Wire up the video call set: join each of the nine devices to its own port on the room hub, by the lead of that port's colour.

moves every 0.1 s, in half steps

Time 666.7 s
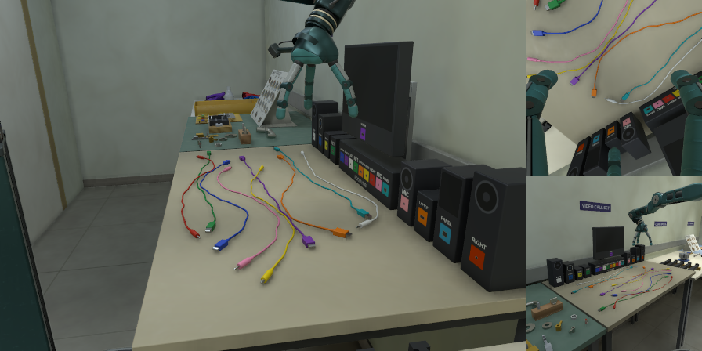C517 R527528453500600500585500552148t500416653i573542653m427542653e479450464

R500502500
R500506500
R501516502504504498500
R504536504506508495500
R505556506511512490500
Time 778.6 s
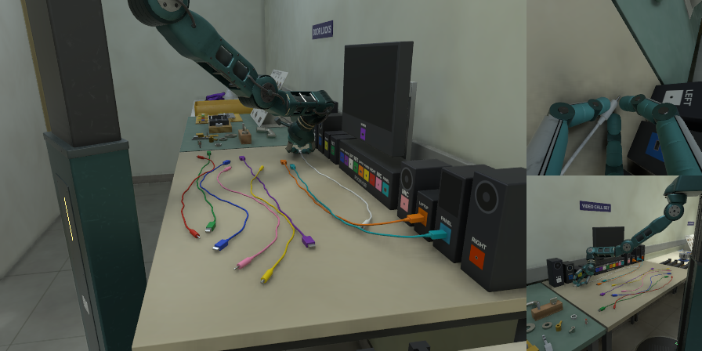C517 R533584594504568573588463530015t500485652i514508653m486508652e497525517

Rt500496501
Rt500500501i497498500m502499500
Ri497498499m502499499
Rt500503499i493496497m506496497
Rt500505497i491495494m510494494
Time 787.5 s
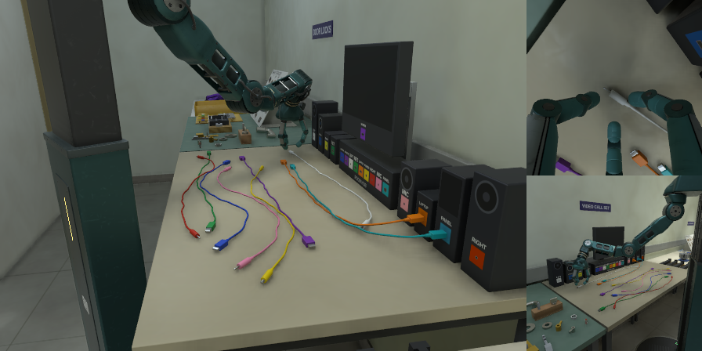C517 R525579593500600509540508409042t500470652i525515652m474515652e488528523

R509512500496518506500
R506508499498512505500
R504506500497506504500
hold
hold
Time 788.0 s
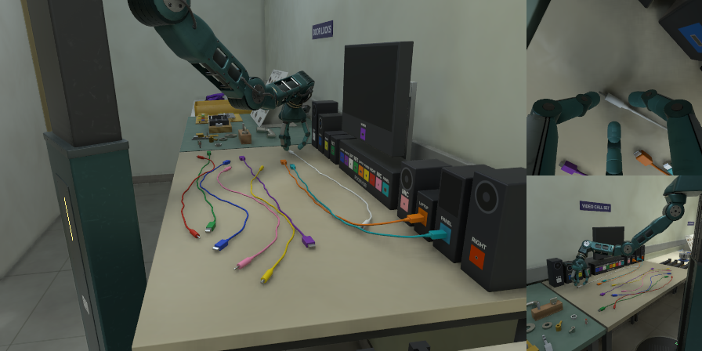C517 R526580593497600506533507406042t500470652i525515652m474515652e489526524

hold
R501506497
R503512496
R503516496
R502516499
R500514500
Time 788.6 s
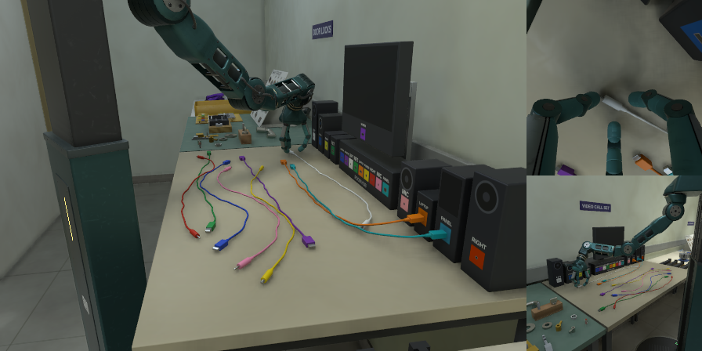C517 R526583593498600506533507406042t500470652i525515652m474515652e489526523

R500510500
R500508500
R500508500
R500506500
hold
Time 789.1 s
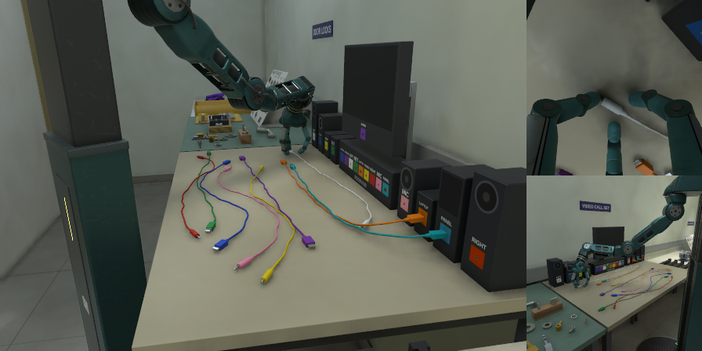C517 R526584593498600507533507406042t500470652i525515652m474515652e489526524

hold
hold
hold
hold
hold
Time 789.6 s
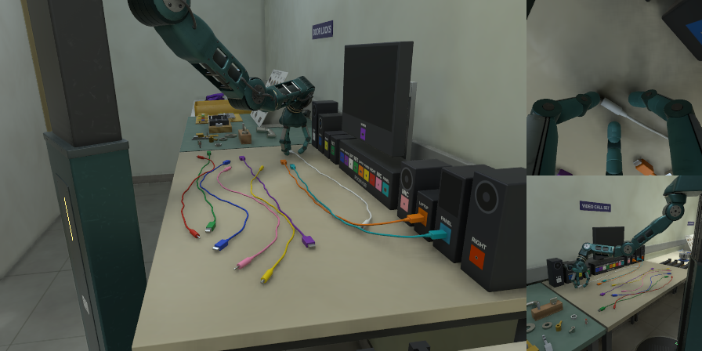C517 R526584593498600507533507406042t500470652i525515652m474515652e489526523

R499504498
R499506498
R500506500
hold
hold
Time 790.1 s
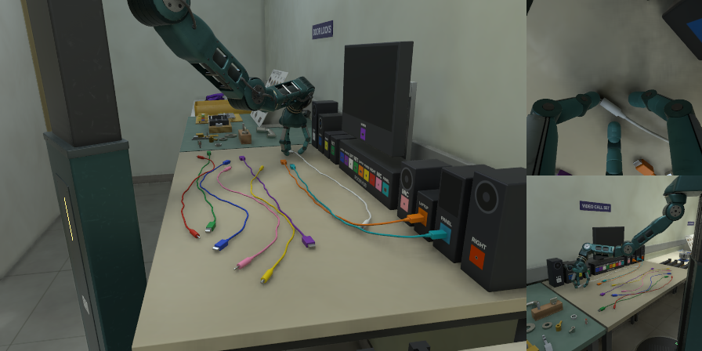C517 R526585593498600507533507406042t500470652i525515652m474515652e489526523

R499504503t500503500i498499500m502499500
R498504505t500503499i497498499m503498499
R498504505t500506498i493496498m507496498
Rt500509497i489494496m511494496
hold
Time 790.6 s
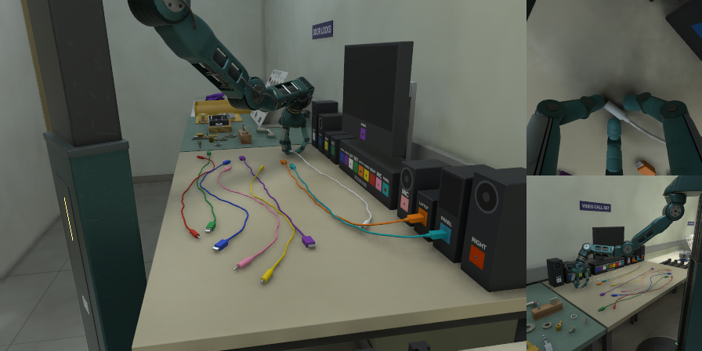C517 R526585593498600506533507406024t500479650i517510649m483510649e489526524

Rt500496502i505503502m496502502
Rt500492504
Rt500493503i507504503m493504503
Rt500498500
hold
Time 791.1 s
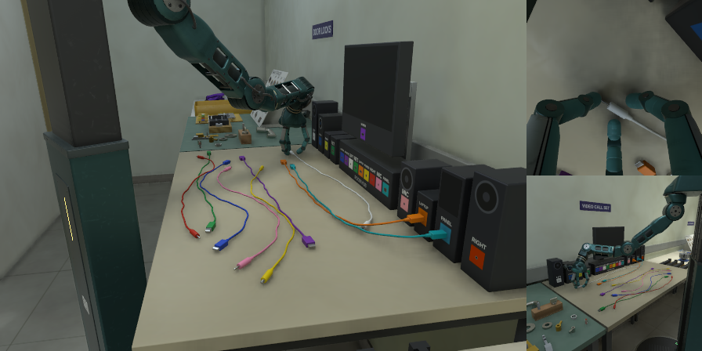C517 R526585593498600507533507406036t500472653i522513652m478513652e489526524

Ri502501501m498501501
Rt500501500
hold
Ri498499500m501500500
Ri497499501m503499501
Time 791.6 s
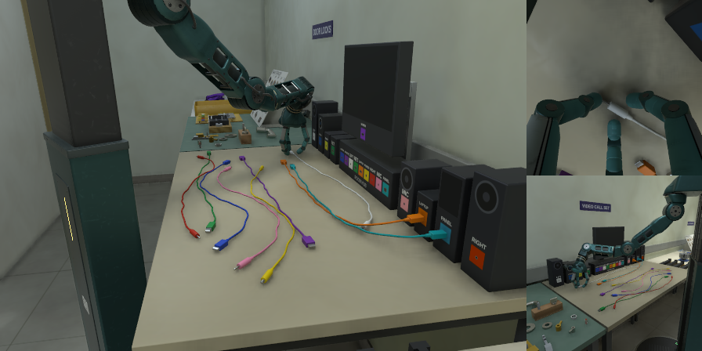C517 R526585593498600506533507406035t500473652i522513652m478513652e489526524

hold
Ri499500501m501499501
Ri501500500m499500500
Ri502501500
Ri503501501m498500501
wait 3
R500502500i501501501
R500498500i501500500m499500500
R504496494497500499500t500499500
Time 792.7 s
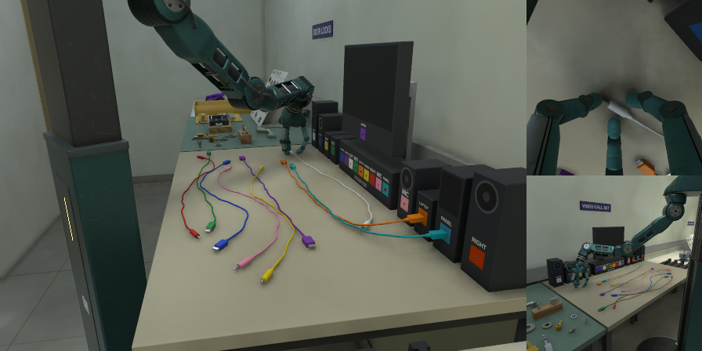C517 R526584593498600506533507406035t500473652i522513654m478512654e489526524

R507494487494500496500t500497500i503502499m496502499
Rt500498500
hold
R500502500m499500500
hold
hold
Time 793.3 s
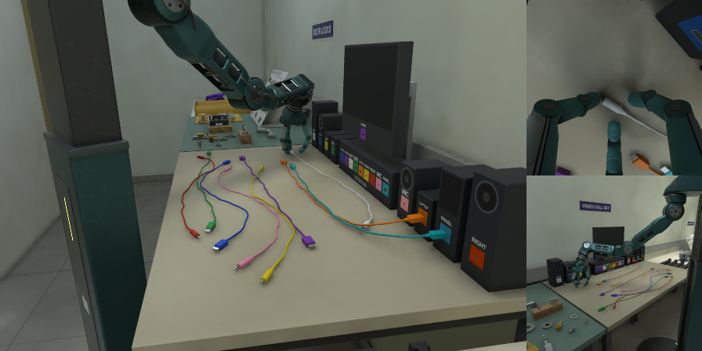C517 R527583592499600504533504406041t500471653i525514653m475514653e489526524

R498502501500508500500
R498504501500514500500
R498506501500512500500i499500500
R498506501
R500506500
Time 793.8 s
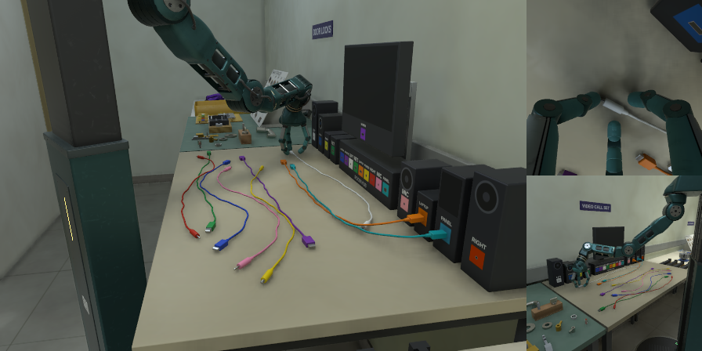C517 R526584592499600504526504404040t500471652i525514653m475514653e488528523

R500506500
hold
R500504500
Rt500501500
hold
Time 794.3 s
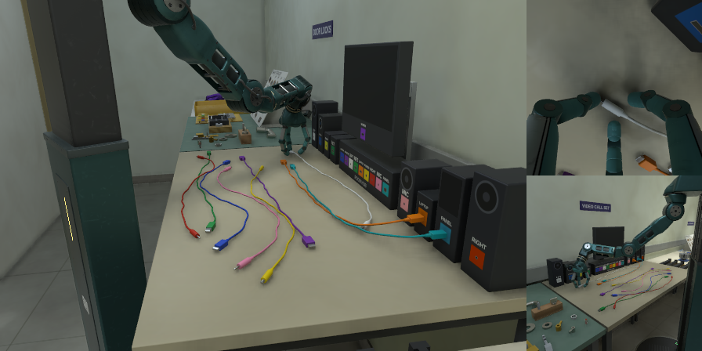C517 R526584592499600504526504404040t500471652i524514653m475514653e488528523

hold
hold
hold
R500504500496500500500
R500504500493500499500
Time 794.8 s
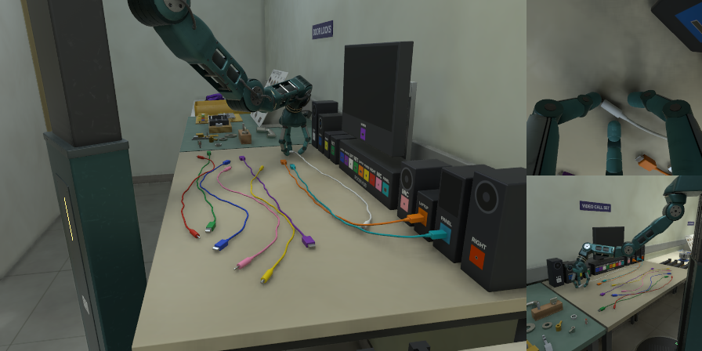C517 R526585592499600503526503404040t500472652i524514653m475514653e488527524

hold
hold
Rt500499500
hold
Ri497499501m503499501
hold
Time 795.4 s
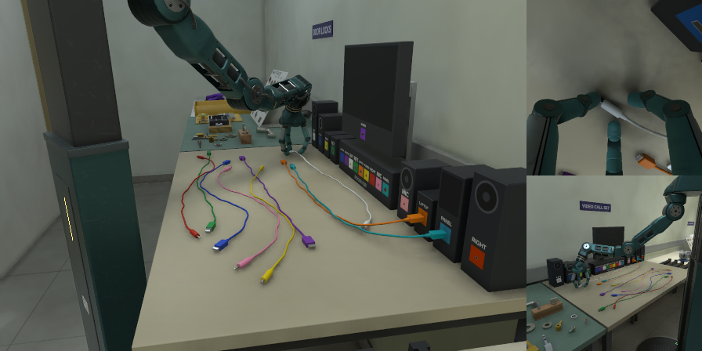C517 R526585592500600501526501404040t500471652i524514653m476514653e488526524

hold
Ri497499501m503499501
hold
Ri497499500m503499500
Ri497499500m503499500
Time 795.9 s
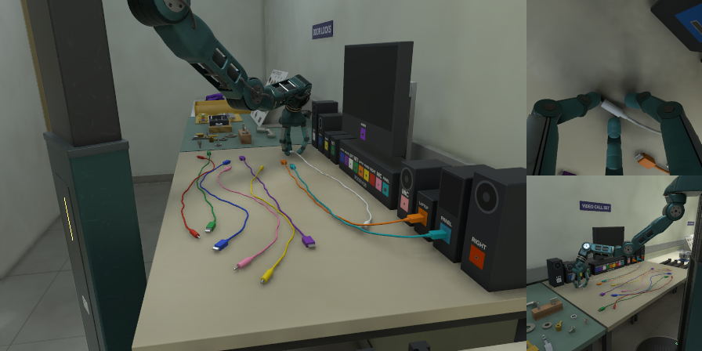C517 R526584591500600501526501404034t500471652i520512654m479512654e488526524

hold
Ri497499500m502499500
hold
Ri497499500
Ri497499500
hold
Ri497498500m501499501
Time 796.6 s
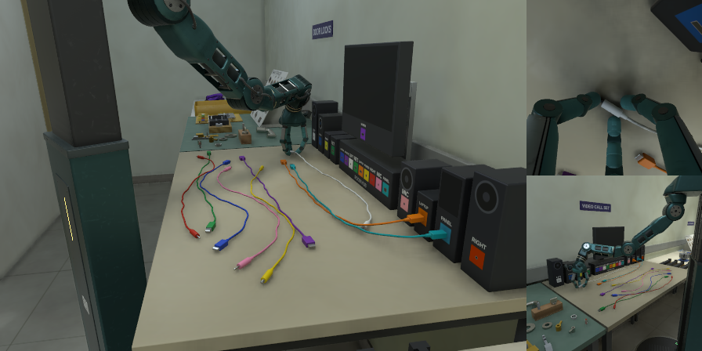C517 R526584592500600501526501404029t500471652i515509654m481511654e488526524

R501502502496500497500
R499502503492500497500
hold
hold
hold
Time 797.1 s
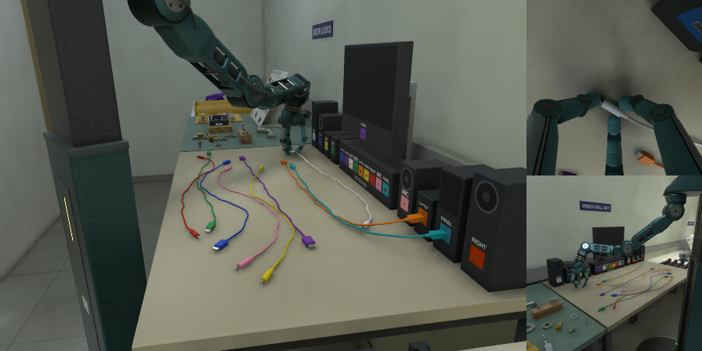C517 R526584592501600497526497404026t500471652i513508654m483510655e488525526

R500504500
R500506500
hold
hold
hold
Ri503502499m499500499
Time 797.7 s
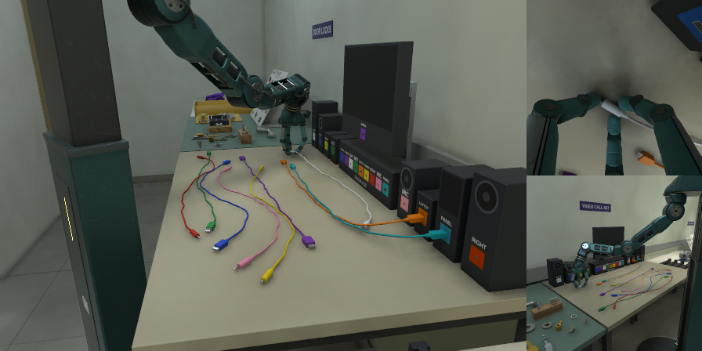C517 R526584592501600497526497404026t500471652i513508654m483510655e488525526

Rm497501499
Ri502501499m497502499
Rm498501499
Rm501499498
Rm504498498
Rm503498499
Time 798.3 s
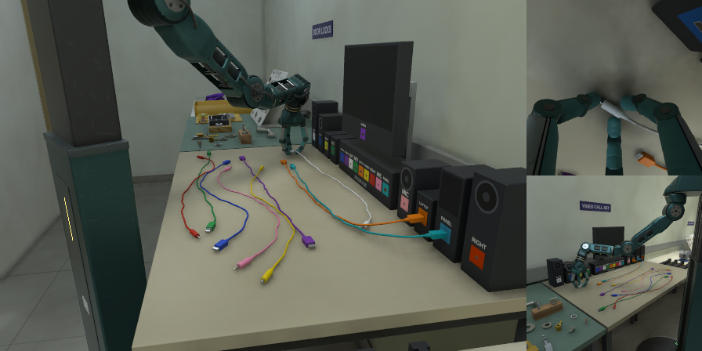C517 R526585592501600497526497404028t500471652i516509653m483510652e488525526

Rm502499500
hold
hold
R500498500
R500494500
R502494499
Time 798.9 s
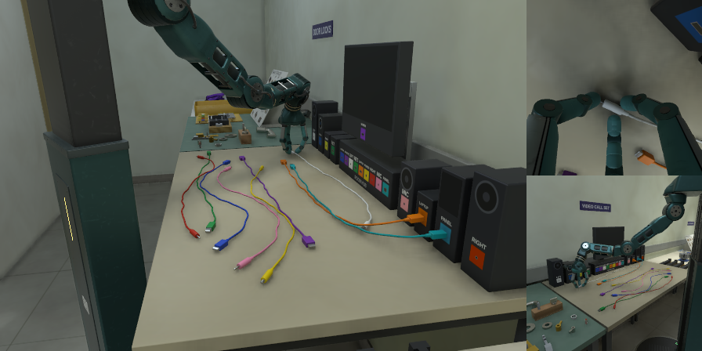C517 R526584592501600497526497404026t500471652i516509653m484509652e488525526

R501496497
R501498497
hold
hold
hold
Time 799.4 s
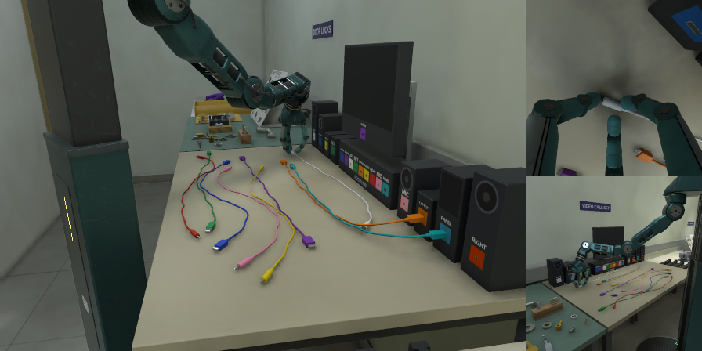C517 R526583591501600497526497404026t500471652i516509653m484509652e488526526

hold
R502506499505498502500
R502508499511496504500
R501510497511496504500
R501508497
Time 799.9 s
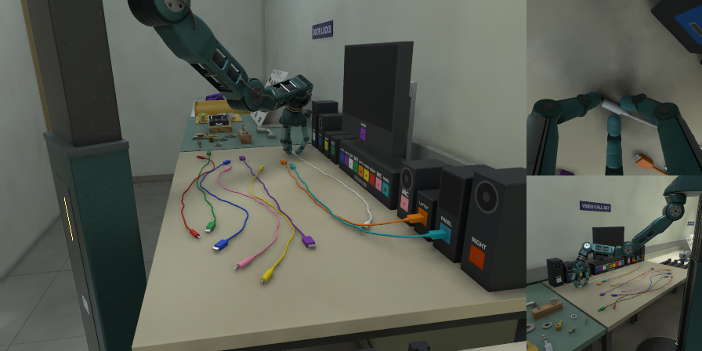C517 R527584591499600503528503404026t500471652i516509653m484509652e488527524

hold
hold
hold
R500500500
R500498500
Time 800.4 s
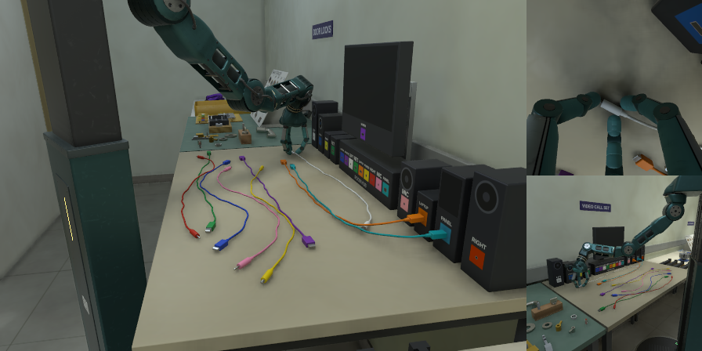C517 R527584591499600503528503404026t500471652i516509653m484509652e488527523

R498498501500494500500
R498502501500488500500
R498506501
R499508498500496500500
hold
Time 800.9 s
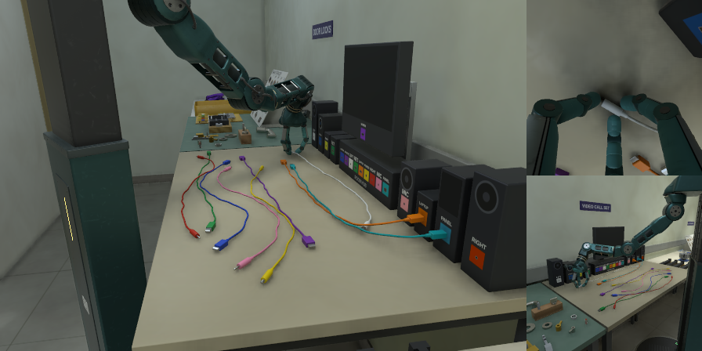C517 R526585591499600503534503406026t500471652i516509653m484509652e489526524

hold
hold
hold
hold
R500502500500506500500
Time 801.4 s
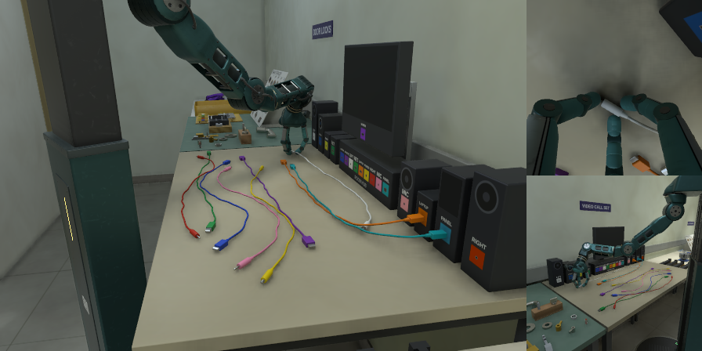C517 R526585591499600503534503406026t500471652i516509653m484509652e489526524

R498502501500510500500
hold
R500502500
hold
hold
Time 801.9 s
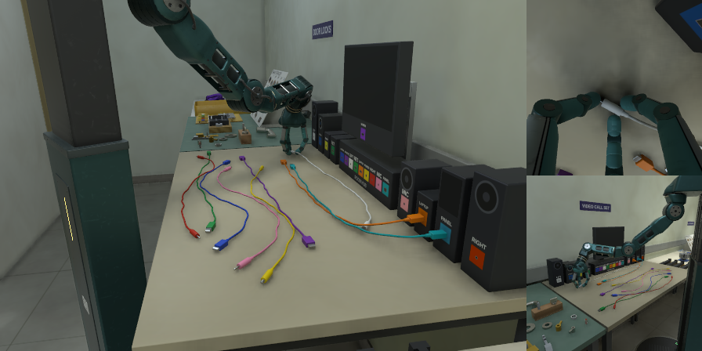C517 R526585591499600503530503405026t500471652i516509653m484509652e488527523

hold
Ri494496500m506497501
hold
Ri494496499m506497500
Ri492496498m506496499
Ri492495497m509495497
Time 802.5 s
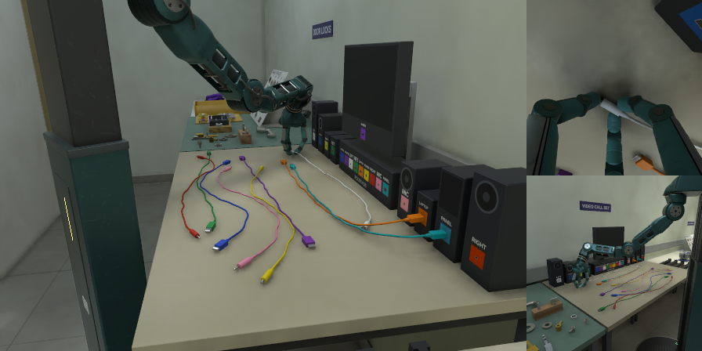C517 R526584591499600503530503405021t500471652i512507654m488507654e488527523

Ri491495497m510494496
Ri489494495m511493494
Ri488493493m512493493
hold
hold
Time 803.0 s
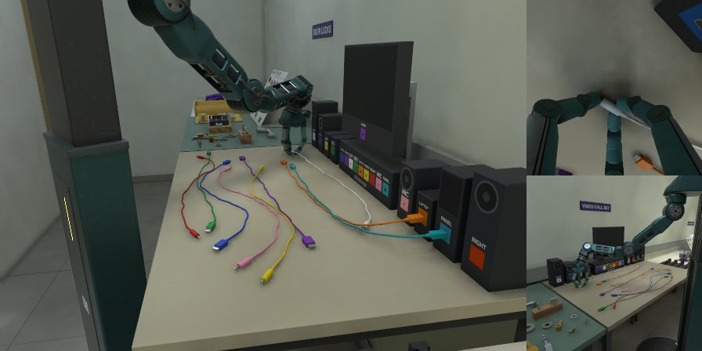C517 R526584591499600503530503405020t500471652i511506654m489507654e488527523

R500504500506500504500
R501502497516500505500
R502502495524500508500
R503502492530500510500
R503502492533500512500
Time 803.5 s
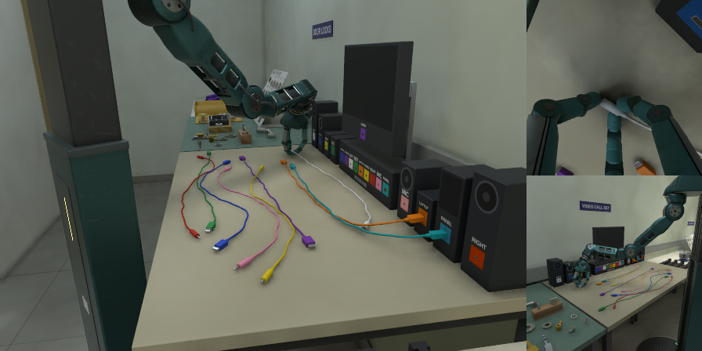C517 R526584591494598518530519406019t500471652i511506654m489507654e488532517

R504502494535500512500
R504502494537500511500
R502502495537500511500
R502502495533500512500
R502502495528502511500
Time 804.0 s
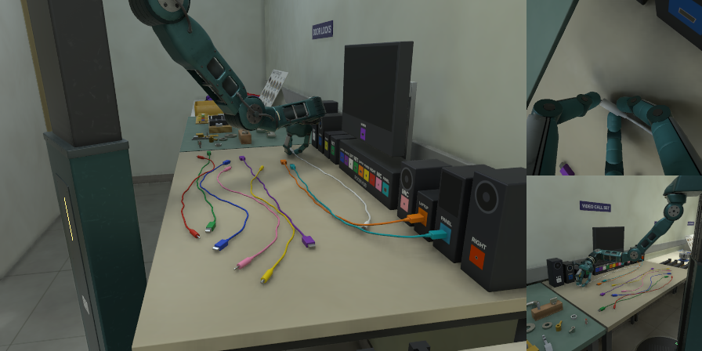C517 R526584590484586548526550418019t500471652i511506654m489507654e488537508

R503502496516502505500
R501504497505500502500
R500502500
hold
R498502501501500502500
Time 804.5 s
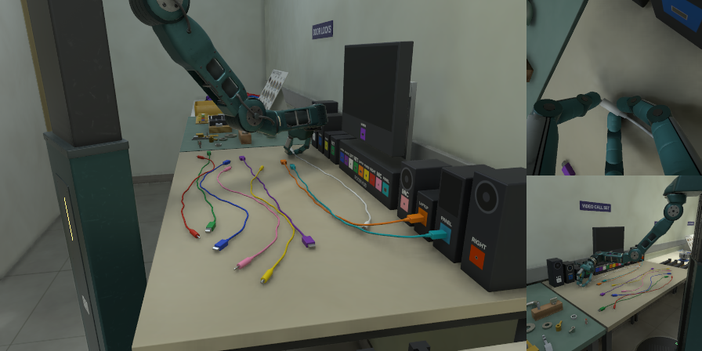C517 R526584590482582554524557421019t500471652i511506654m489507654e488538506

R495500498508504503500
R489500496515508504500
R483504493523512506500
R480506492529512508500
R485508492533510508500
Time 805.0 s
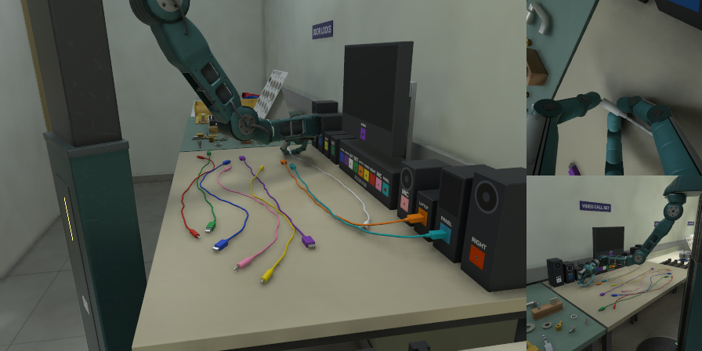C517 R523583589483572567516569430019t500471652i511506654m489507654e482543501

R492508493533506508500
R497508495530504507500
R500508496528502506500
R501506497518500504500
hold
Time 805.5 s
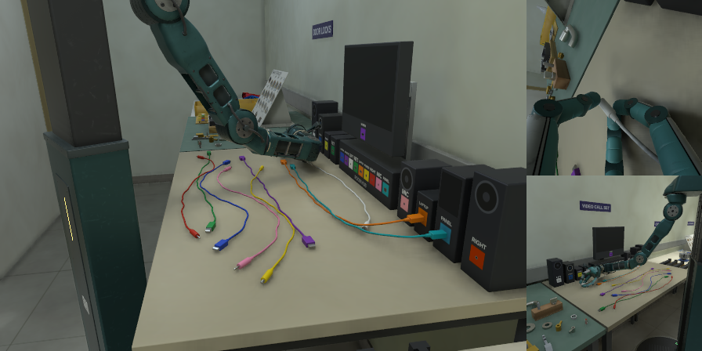C517 R522584588482552583509585449012t500471652i506503651m494504651e483544499

hold
hold
hold
R501500502500492500500
R503498501500484500500
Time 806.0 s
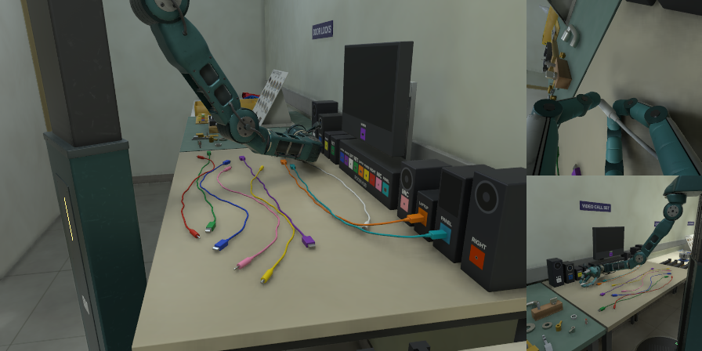C517 R522584588480552583510586449012t500471652i506503651m494504651e484543499

R504498500500482500500
R503498501498482501500
hold
R500500500499496498500
hold
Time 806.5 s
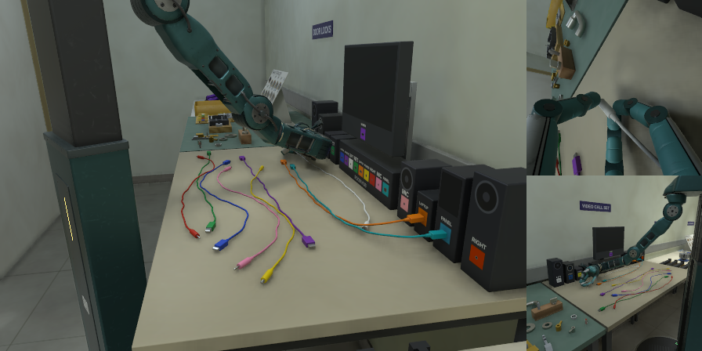C517 R522583588470552580516585450012t500471652i506503651m494504651e493536504

hold
hold
Rt500506503i505503501m496502501
hold
Rt500507502i504502501
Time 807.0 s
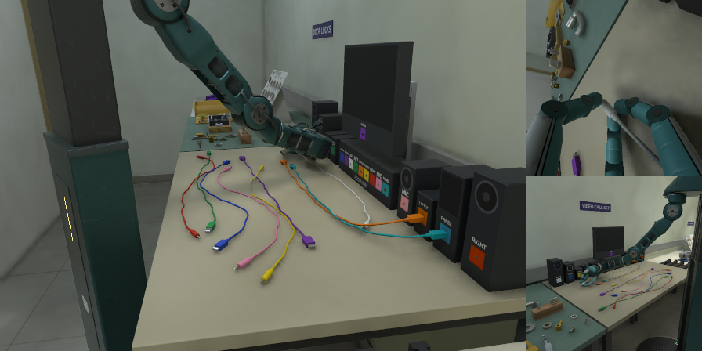C517 R522583588471552580516585451013t500474654i508504651m492505652e492536503

Rt500512499m498501501
Rt500513497
Rt500512497
Rt500514495m501500499
Rt500514495m502499498
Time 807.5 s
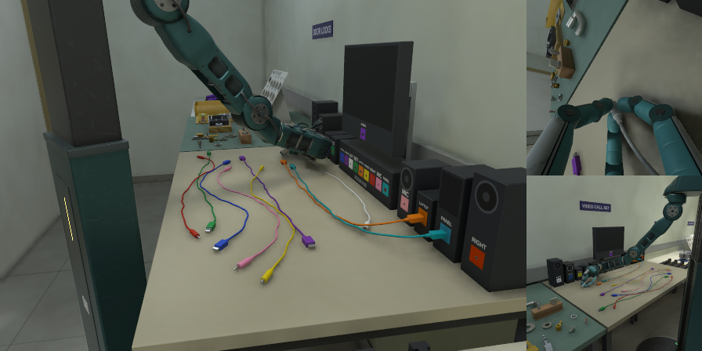C517 R522583588471552580516585451008t500491653i512507653m488507654e492536504

Rt500514495i497498500m504498497
Rt500505498i496497498m506497496
Rt500496501i498499499m503498499
Rt500493502m501499500
R502500499t500490502
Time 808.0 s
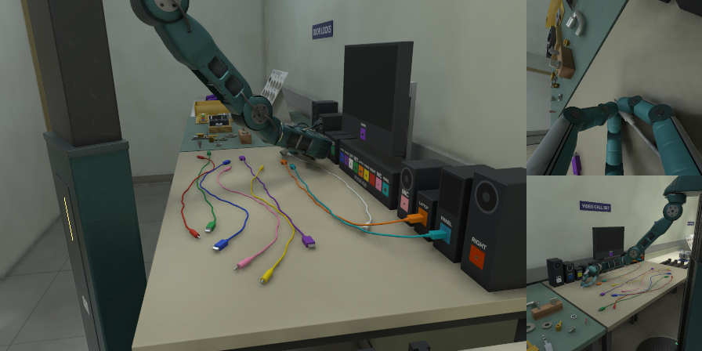C517 R522583588471552580516585451003t500496651i511506653m489506652e492536503

R500492500497498499500t500486501i504502499m496502500
R500486500495498498500t500484501i509505500m491505500
R499488503487500496500t500484500i513507500m487507500
R499494503479500493500
R499496503472498489500t500495500
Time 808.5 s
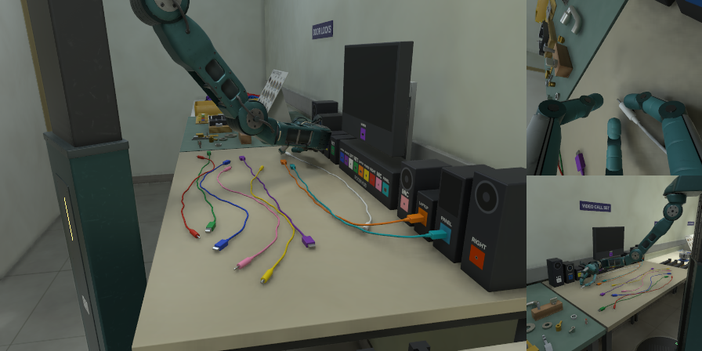C517 R522580588472560575519580443034t500474652i521512652m478512652e489539502

R499498503469498487500
R497500504466498486500
R497500504466500486500
R498498505467500488500
R500498504467498488500
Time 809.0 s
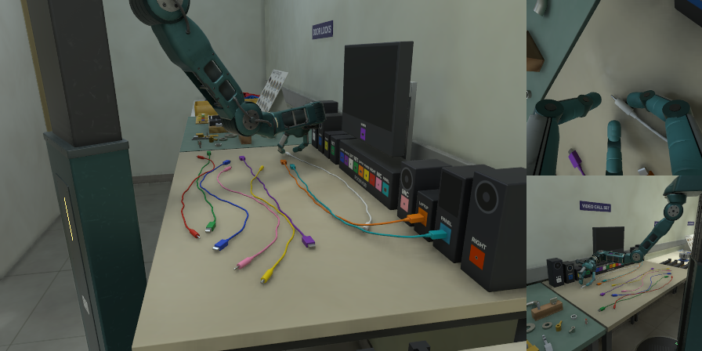C517 R522580588480583553528556423038t500472652i524514652m476514652e486540505

R500498504466498486500
R499500503466498486500
R497500504466498486500
R498500505466498486500
R497500504466498486500
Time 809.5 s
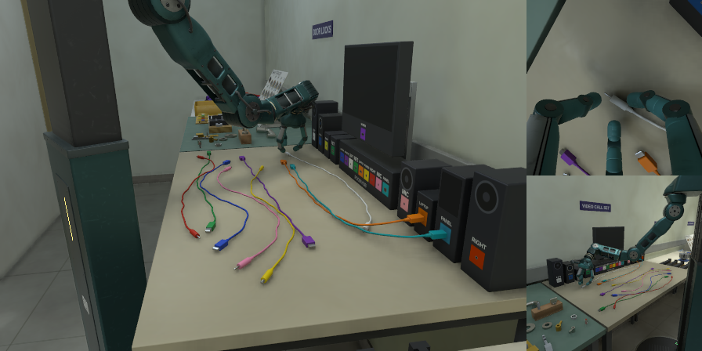C517 R522580588489596527535529411038t500472652i524514652m476514652e486536513

R499500503467500488500
R499500503472500489500
R499502503478498491500
R499506503483498493500
R499508503489500496500
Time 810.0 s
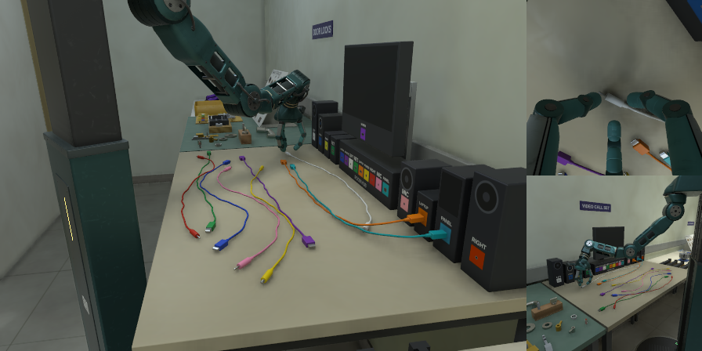C517 R522580588500600501537501407038t500472652i524514652m476514652e486530522

R498508501495500498500
hold
R500502500
hold
hold
R503508496
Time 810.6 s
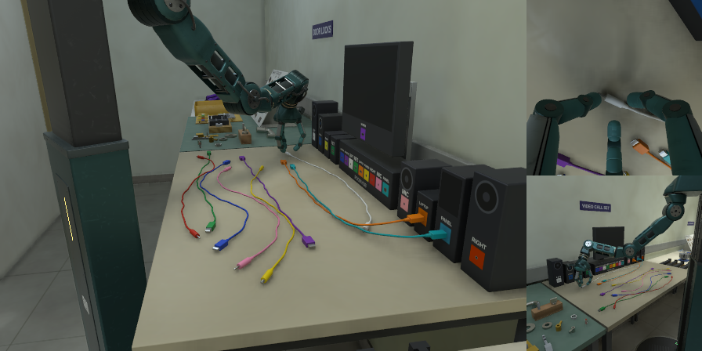C517 R522581588500600499537499407038t500472652i524514652m476514652e486529523

R504512494503502501500
R502514495
R501514497
R500512500
R500510500
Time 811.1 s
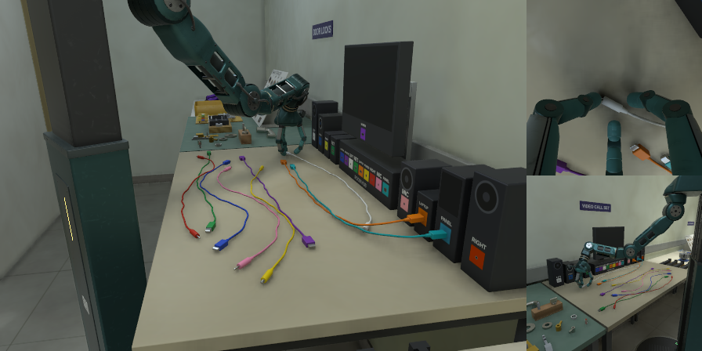C517 R522584588500600500536500407038t500472652i524514652m476514652e486530522

R500508500
hold
R500504500
hold
hold
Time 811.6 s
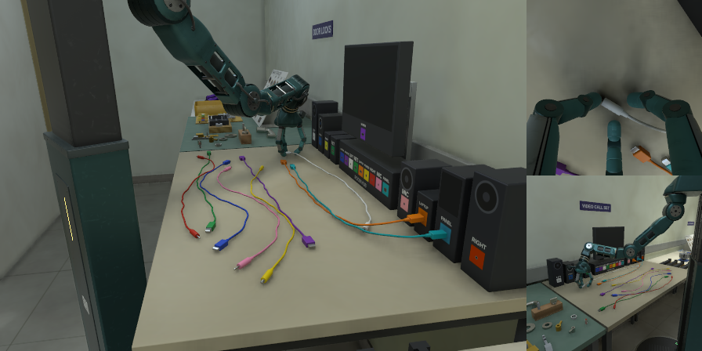C517 R522584588500600500537500407038t500472652i524514652m476514652e486530522

R500504500
hold
hold
hold
Ri493496500m507496500
Ri494497501m506497501
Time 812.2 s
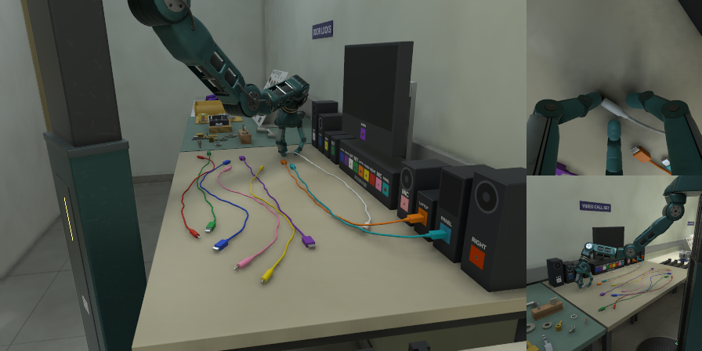C517 R522585588500600500537500407034t500472652i521512652m479512652e486530521

Ri494497501m506497501
Ri494497501m506497501
Ri494497500m506497500
Ri493496499m507496499
Ri492495498m508495498
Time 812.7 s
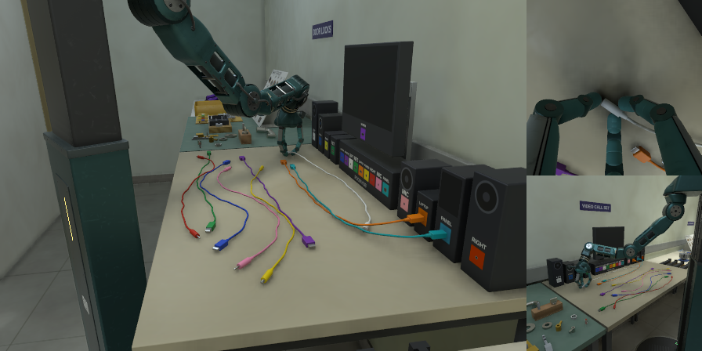C517 R522585588500600500537500407021t500472652i512507653m487507653e486531521

Ri492495498m508496498
Ri491495497m508495497
Rt500501500i490494496m509495496
Rm509495496
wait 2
R502504499506500504500
